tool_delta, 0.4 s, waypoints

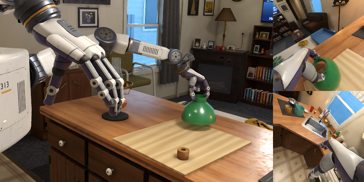R -86 155 520, 0 100 0, 98 0 -18, 96, tips 15 -12 123, 21 106 124, 4 106 125, -13 107 122, -28 104 102. L 302 385 1428, 16 94 -30, -88 0 -48, 52, tips 15 -12 125, 24 -79 125, 5 -78 125, -10 -40 58, -21 -40 53. Base. Camera 1449, 1 25 97, 100 -3 0

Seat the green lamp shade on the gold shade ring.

R500500500 L498504492500500500485t503459489i498521496m500521494r499499498l500498497 B500500500
